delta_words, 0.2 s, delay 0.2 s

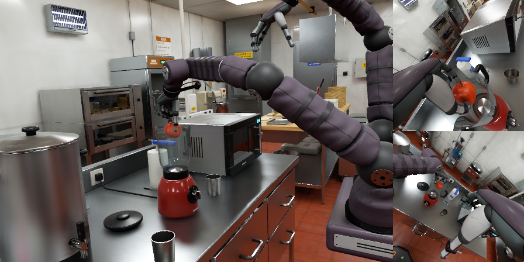R 281 -98 1137, 0 100 0, -86 0 52, 114, tips 15 -24 137, 21 109 141, 4 109 141, -13 110 136, -28 111 118. L -103 182 1198, -4 99 10, 34 10 -93, 34, tips 15 -7 140, 15 -74 140, 6 -38 65, -10 -36 57, -23 -35 52. Camera 537, -1 17 99, 100 6 0

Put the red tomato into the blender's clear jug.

R right 0 tipaway 0 L down 74 near 1 tipaway 0 close 15t500488499i501513497m500500500r500500500l500500500
